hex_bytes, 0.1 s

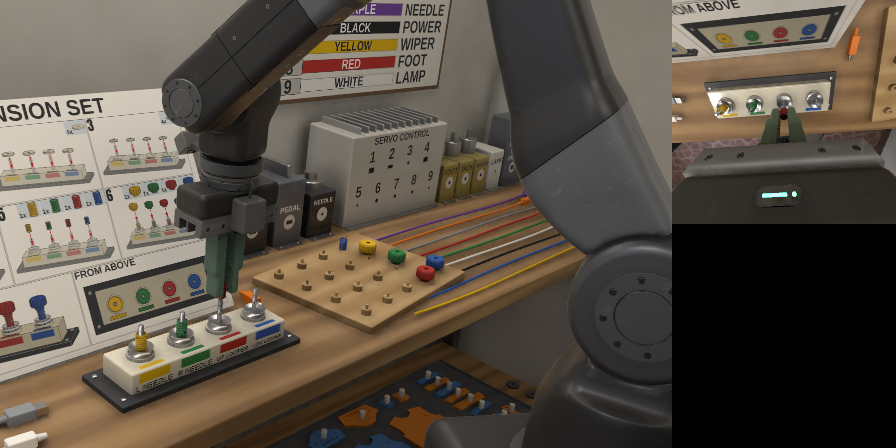R -86 398 850, 0 100 0, 68 0 73, 11. Base. Camera 492, 4 34 94, 99 -11 0

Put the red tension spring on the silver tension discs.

80080081A800800800F18800800800
